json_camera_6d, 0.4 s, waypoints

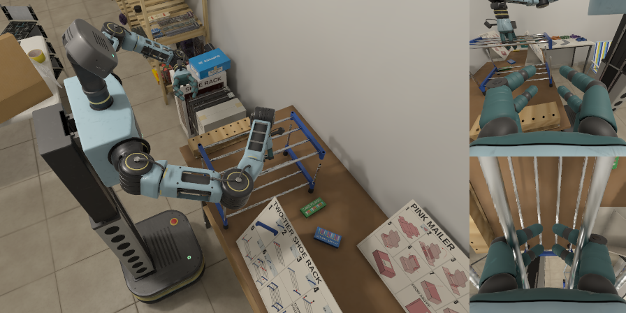R 101 -2 1284, 1 60 80, 41 73 -55, 12, tips 19 -14 126, 19 14 125, -19 14 125, -19 -14 125. L -206 -272 1427, 28 83 -47, -96 26 -12, 34, tips 19 25 131, 19 -25 131, -19 -25 131, -19 24 131. Base. Camera 1273, -1 -59 -81
{"right": {"position": [0.101, -0.002, 1.284], "rotation": [0.912, -0.334, 0.240, 0.411, 0.729, -0.547], "gripper": 0.012, "thumb": [0.019, -0.014, 0.126], "index": [0.019, 0.014, 0.125], "middle": [-0.019, 0.014, 0.125], "ring": [-0.019, -0.014, 0.125]}, "left": {"position": [-0.206, -0.272, 1.427], "rotation": [-0.021, -0.490, -0.872, -0.959, 0.257, -0.122], "gripper": 0.034, "thumb": [0.019, 0.025, 0.131], "index": [0.019, -0.025, 0.131], "middle": [-0.019, -0.025, 0.131], "ring": [-0.019, 0.024, 0.131]}, "base": [0.000, 0.000, 0.000]}

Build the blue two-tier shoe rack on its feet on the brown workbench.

{"right": {"position": [0.103, 0.017, 1.306], "rotation": [0.911, -0.334, 0.240, 0.412, 0.734, -0.540], "gripper": 0.000, "thumb": [0.019, 0.000, 0.121], "index": [0.019, -0.008, 0.117], "middle": [-0.019, -0.009, 0.116], "ring": [-0.019, 0.009, 0.117]}, "left": {"position": [-0.206, -0.272, 1.427], "rotation": [-0.020, -0.490, -0.872, -0.959, 0.257, -0.122], "gripper": 0.034, "thumb": [0.019, 0.025, 0.131], "index": [0.019, -0.026, 0.131], "middle": [-0.019, -0.025, 0.131], "ring": [-0.019, 0.025, 0.131]}, "base": [0.000, 0.000, 0.000]}
